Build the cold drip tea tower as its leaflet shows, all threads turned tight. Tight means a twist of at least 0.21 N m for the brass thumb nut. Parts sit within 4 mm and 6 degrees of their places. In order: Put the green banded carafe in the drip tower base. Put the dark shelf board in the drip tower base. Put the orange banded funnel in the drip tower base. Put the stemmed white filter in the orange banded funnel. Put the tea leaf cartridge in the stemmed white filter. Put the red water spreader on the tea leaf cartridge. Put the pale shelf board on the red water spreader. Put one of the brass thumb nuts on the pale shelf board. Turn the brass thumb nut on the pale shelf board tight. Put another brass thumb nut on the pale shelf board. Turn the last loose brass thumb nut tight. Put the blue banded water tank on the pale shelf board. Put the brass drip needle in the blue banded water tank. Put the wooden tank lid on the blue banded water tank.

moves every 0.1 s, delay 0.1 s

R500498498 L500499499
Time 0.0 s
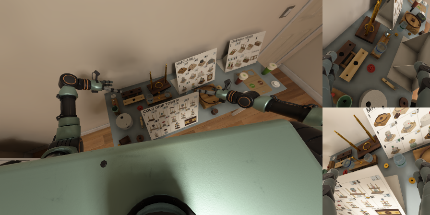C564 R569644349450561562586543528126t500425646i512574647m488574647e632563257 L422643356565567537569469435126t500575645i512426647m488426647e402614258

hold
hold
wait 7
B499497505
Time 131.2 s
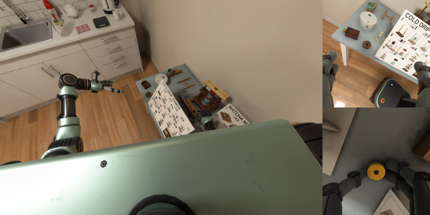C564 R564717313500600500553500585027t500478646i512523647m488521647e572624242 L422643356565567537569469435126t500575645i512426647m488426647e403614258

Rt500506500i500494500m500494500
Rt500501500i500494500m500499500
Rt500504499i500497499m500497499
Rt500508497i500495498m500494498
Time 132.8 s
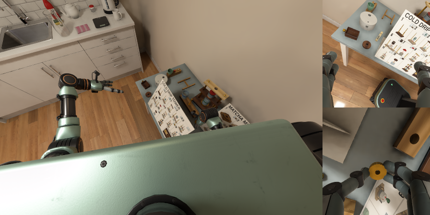C564 R564692313503599516553485584021t500481646i512520647m488518647e579620229 L422643356565567537569469435126t500575645i512426647m488426647e402614258

R508448516512495498500
R513453529505491498500
R518460541499488498500
R521467545497487499500
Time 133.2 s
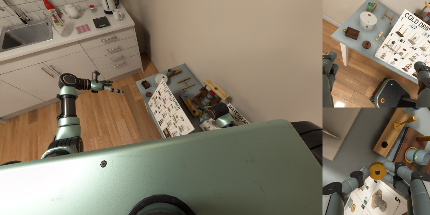C564 R568672323504595530545471585021t500481646i512520647m488518647e593614229 L422643356565567537569469435126t500575645i512426647m488426647e403614259

R522468546497487499500
R522467545497487498500
R520468544497487498500
R520468544497487498500
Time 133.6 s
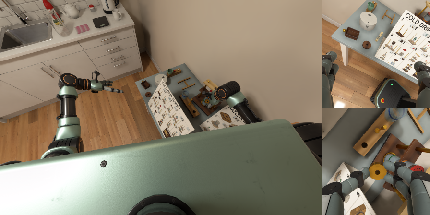C564 R576659341501597526527475593021t500481646i512520647m488518647e606608249 L422643356565567537569469435126t500575645i512426647m488426647e402614257

R519470545496486498500
R519473545496484498500
R516480541496482498500
R514485537496481497500
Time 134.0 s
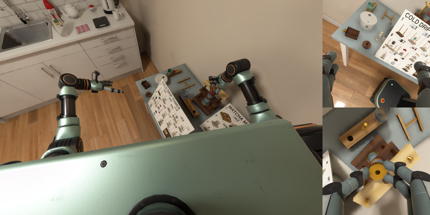C564 R585647361497598519503481598021t500481646i512520647m488518647e603605273 L422643356565567537569469435126t500575645i512426647m488426647e402614257

R510491531495481497500
R507495526495481497500
R504500521495480497500
R503504518496480497500
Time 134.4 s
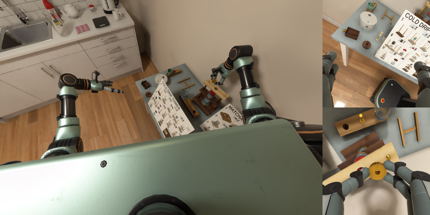C564 R589645372497599512479488597021t500481646i512520647m488518647e595605285 L422643356565567537569469435126t500575645i512426647m488426647e402614257

R502506517496480497500
R502506516496481497500
R502505515496483497500
R502505514496484497500
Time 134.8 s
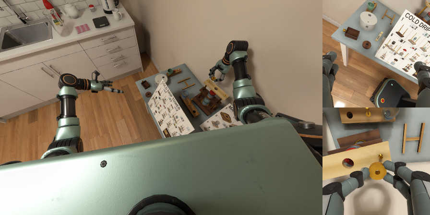C564 R590648379498600504453495588021t500481646i512520647m488518647e587602296 L422643356565567537569469435126t500575645i512426647m488426647e402614257

R501503511497487497500
R500502507498490498500
hold
R500499499
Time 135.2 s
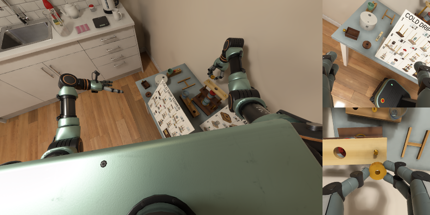C564 R590650383500600499438501579021t500481646i512520647m488518647e581598304 L422643355565567537569469435126t500575645i512426647m488426647e402614257

hold
hold
R500499499
hold
R497500496
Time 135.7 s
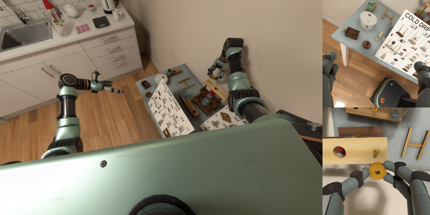C564 R590650384500600500439501579021t500481646i512520647m488518647e581598304 L422643356565567537569469435126t500575645i512426647m488426647e402614257

R491501491
R487503487
R488503488
R492502491
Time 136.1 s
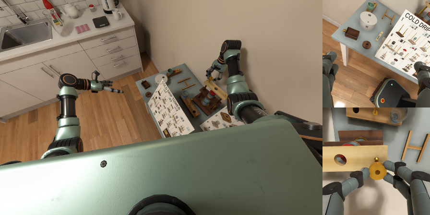C564 R587651380501600500439501579021t500481646i512520647m488518647e581601302 L422643355565567537569469435126t500575645i512426647m488426647e402614257

R496500495
hold
hold
R500498499
hold
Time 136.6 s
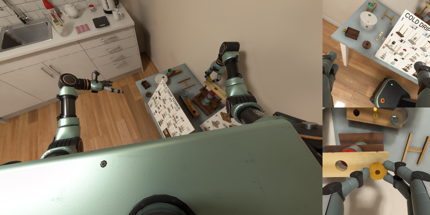C564 R585652379500600500439501579021t500481646i512520647m488518647e581602300 L422643356565567537569469435126t500575645i512426647m488426647e402614257

hold
R499497498
hold
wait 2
R500500499
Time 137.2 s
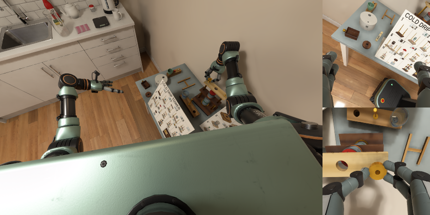C564 R585651379501600500439501579021t500481646i512520647m488518647e581602300 L422643356565567537569469435126t500575645i512426647m488426647e402614257

R501501499500499500500
R501502498t500511496i500490496m500490496
R500502498
R500503498
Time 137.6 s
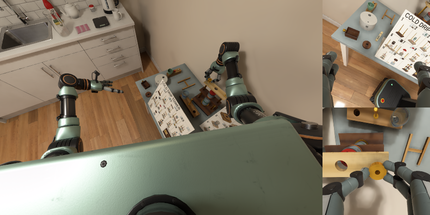C564 R585652379500600500438501578021t500481646i512519647m488518647e581603300 L422643356565567537569469435126t500575645i512426647m488426647e402614257

R500504499
R500504498
R499505498
R500504498
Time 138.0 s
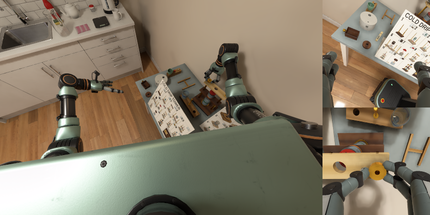C564 R585654379501600500438500578021t500481646i512519646m488518646e580603300 L422643356565567537569469435126t500575645i512426647m488426647e402614257

hold
hold
R499500497500523500500
R499500497500545501500
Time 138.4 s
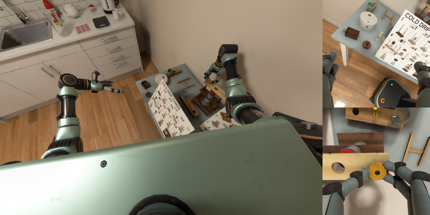C564 R585655379500600500439500580021t500481646i512519646m488518646e580603300 L422643355565567537569469435126t500575645i512426647m488426647e402614257

R499500497500556501500
R499500498500557500500
R498500498499557500500
R498499498499558500500
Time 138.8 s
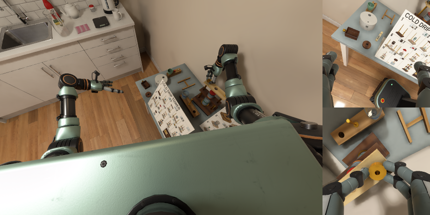C564 R585655379500600500513500599021t500481646i512519646m488518646e580603300 L422643356565567537569469435126t500575645i512426647m488426647e402614257

R499500499500557500500
R499500499500557500500
R499499499500558500500
R499499500500557500500
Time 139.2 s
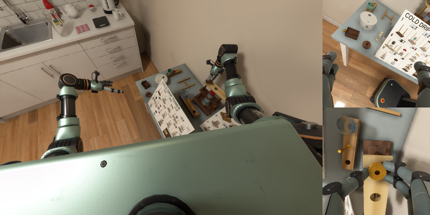C564 R585655379500600499581501559021t500481646i512519646m488518646e580603300 L422643356565567537569469435126t500575645i512426647m488426647e402614257

R500500500500557500500
R500500500500557500500
R500499500500557500500t500512496i500492498
R501500500500557499500
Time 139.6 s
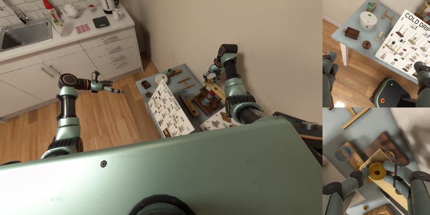C564 R584655380499600500596501473021t500481646i512519646m488518646e580603300 L422643356565567537569469435126t500575645i512426647m488426647e402614257

R501500500500558499500
R501500499500558500500
R502500499500558500500
R502500499500553500500t500509497i500493498m500493498
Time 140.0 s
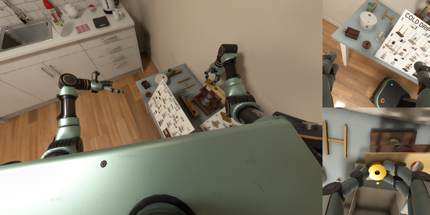C564 R585655380499600500547500412021t500481646i512519646m488518646e580603300 L422643356565567537569469435126t500575645i512426647m488426647e403614257

R502500498500535500500t500503499i500498499m500498499
R501500498500515500500t500499500i500501500m500501500
Rt500498500i500503500m500502500
Rt500497500i500504500m500503500
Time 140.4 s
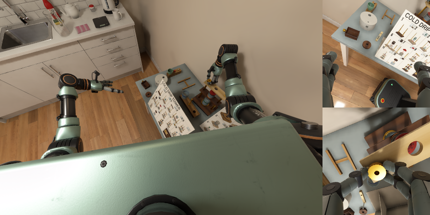C564 R585655380499600500517500401024t500479646i512520646m488519646e580603300 L422643356565567537569469435126t500575645i512426647m488426647e403614257

Rt500497500i500505500m500504500
Rt500496499i500503500m500505500
R500498499
Rt500498500
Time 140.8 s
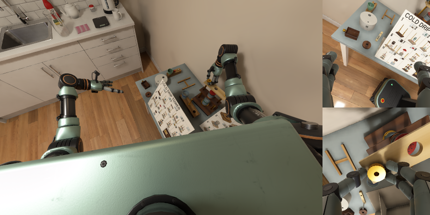C564 R585656380499600500517500401033t500474645i512524646m488524646e580603300 L422643356565567537569469435126t500575645i512426647m488426647e402614257

hold
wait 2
R499499499500477500500
R499499499500453500500
R499498498500441500500
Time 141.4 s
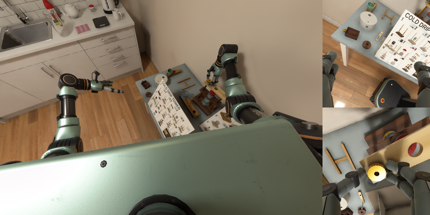C564 R585655380499600500527500404034t500474646i512524646m488525646e580602300 L422643356565567537569469435126t500575645i512426647m488426647e402614257

R499498498501441500500
R499498498501440500500
R499499498500441500500
R499499498500441500500
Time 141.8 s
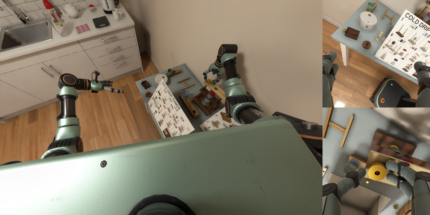C564 R584655380500600500590500456034t500474646i512524646m488525646e580603300 L422643356565567537569469435126t500575645i512426647m488426647e402614257

R500499498500441500500
R501498497500441500500
R501498497500441500500
R500498498501440500500
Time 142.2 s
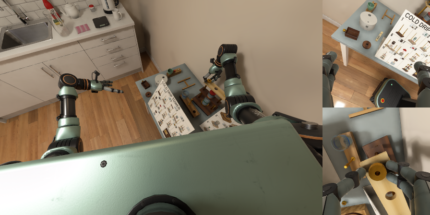C564 R584655379500600500593500536034t500474646i512524646m488525646e580603300 L422643356565567537569469435126t500575645i512426647m488426647e402614257

R500499498501440500500
R501499498500440500500
R501499498500441500500
R501498499500442500500
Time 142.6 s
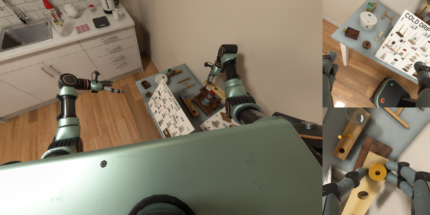C564 R584655379500600500534500594034t500474646i512524646m488525646e580603299 L422643356565567537569469435126t500575645i512426647m488426647e402614257

R501499499500440500500
R500499499500441500500
R500499500500441500500
R500498500500441500500
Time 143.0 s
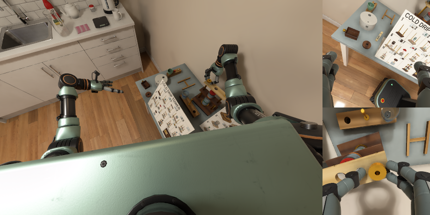C564 R585655379500600500453500588034t500474646i512524646m488525646e580603299 L422643356565567537569469435126t500575645i512426647m488426647e402614257

R500499499500441500500
R499499499500440500500
R499499499500440500500
R499498499500441500500
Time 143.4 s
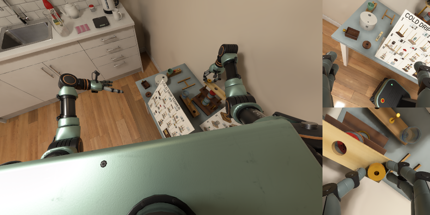C564 R585655379500600500403500524034t500474646i512524646m488525646e580603300 L422643356565567537569469435126t500575645i512426647m488426647e402614257

R500499499500440500500
R500499499500440500500
R499499499500441500500t500505500i500496500m500496500
R499499499501441500500
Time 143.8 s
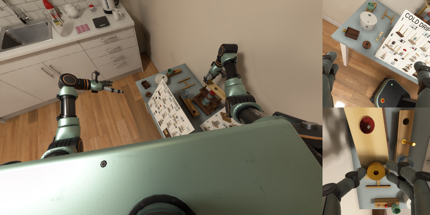C564 R585655380500600500417500444034t500474646i512524646m488525646e580603300 L422643356565567537569469435126t500575645i512426647m488426647e402614257

R499499499501444500500t500505500i500496500m500495500
R500499498500464500500t500506500i500496500m500495500
R500498498500485500500t500500499i500496500m500496500
Rt500500499i500496500m500495500
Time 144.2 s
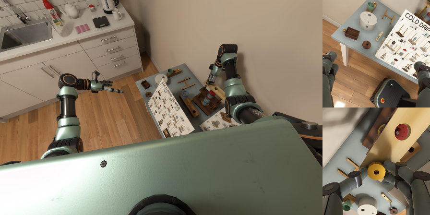C564 R584655380500600500476500403024t500478646i512520646m488519646e580603300 L422643356565567537569469435126t500575645i512426647m488426647e402614257

Ri500501500m500495500
R499499499500504500500t500503500i500499500m500500499
R500499499500524500500t500507498i500497499m500499499
R500499499500545500500t500509498i500495499m500498499
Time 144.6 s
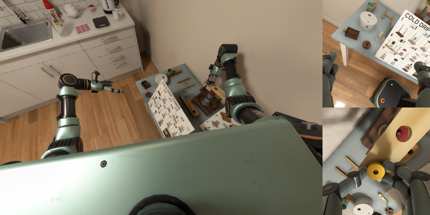C564 R584655380500600500472500404024t500477646i512519647m488517646e580603300 L422643356565567537569469435126t500575645i512426647m488426647e402614257

R501499499500556500500m500496499
R501499498500558500500
R501499498500559500500t500506498i500495498
R501499498500559500500t500507498i500494498
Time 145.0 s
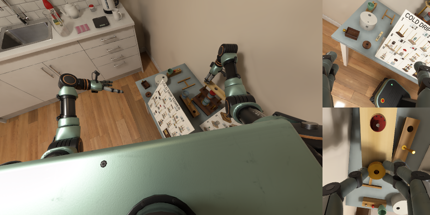C564 R585655380500600500418500443022t500479646i512519647m488517646e580603300 L422643355565567537569469435126t500575645i512426647m488426647e402614257

R501499498500560500500t500508497m500495498
R501499497500560500500i500494498
R500499497500560500500
R500499497500560500500
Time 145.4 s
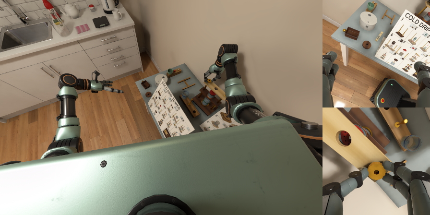C564 R585655380500600500402500522021t500479645i512518647m488517646e580603300 L422643355565567537569469435126t500575645i512426647m488426647e402614257

R500499497500560500500i500493498
R500498497500560500500
R499498497500560500500
R499499497500558500500
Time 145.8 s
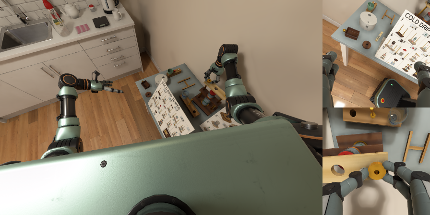C564 R585655379500600500453500588021t500480645i512519647m488517646e580603300 L422643355565567537569469435126t500575645i512426647m488426647e402614257

R499499497500559500500
R499499497500559500500
R499499497500559500500
R499499498500560500500
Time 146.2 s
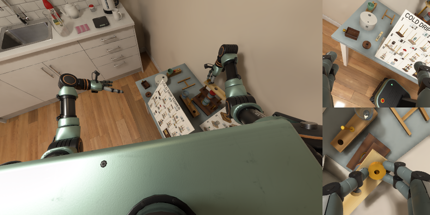C564 R585655379500600500532500595021t500480645i512519647m488517646e580603299 L422643355565567537569469435126t500575645i512426647m488426647e402614257

R499499498500560500500
R499498498500560500500
R499499498500560500500
R499499498500560500500
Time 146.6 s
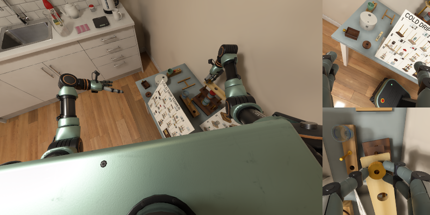C564 R585655379500600500592500539021t500480645i512519647m488517646e580603299 L422643355565567537569469435126t500575645i512426647m488426647e402614257

R499499499500560500500
R499499499500560500500
R499498499500559500500
R499499499500559500500
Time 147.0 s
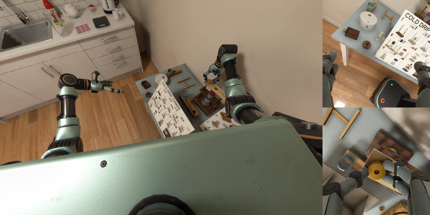C564 R584655379500600500590500457021t500480645i512519647m488517646e580603300 L422643355565567537569469435126t500575645i512426647m488426647e402614257

R500499499500559500500
R500498499500556500500t500506498i500494498m500496499
R500498499500536500500t500502500i500498500m500499500
R500499498500514499500t500499500i500501500m500501500
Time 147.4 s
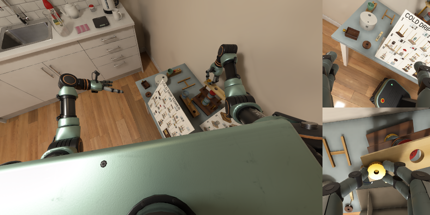C564 R584655379500600500529500404022t500479645i512518646m488517646e580603300 L422643355565567537569469435126t500575645i512426647m488426647e402614257

Rt500498500i500503500m500502500
Rt500497500i500504500m500504500
R500499499t500497500i500504500m500505500
Ri500503500
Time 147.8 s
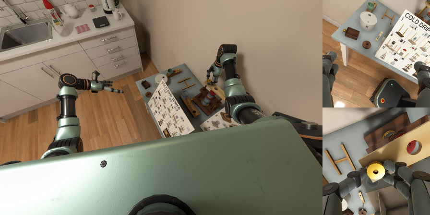C564 R584655379500600500517500402027t500476646i512521647m488519646e580603300 L422643356565567537569469435126t500575645i512426647m488426647e402614257

Ri500503500m500503500
hold
Rm500502501
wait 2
R500498498501477500500
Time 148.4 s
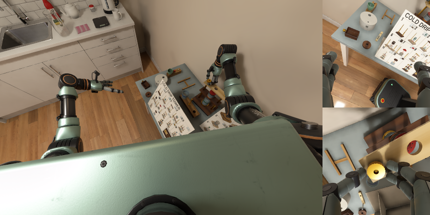C564 R584655380500600500518499402034t500474646i512525647m488525647e579603300 L422643356565567537569469435126t500575645i512426647m488426647e402614257

R500498498501454500500
R501499498500442500500
R500499498500441500500
R500499498500442500500
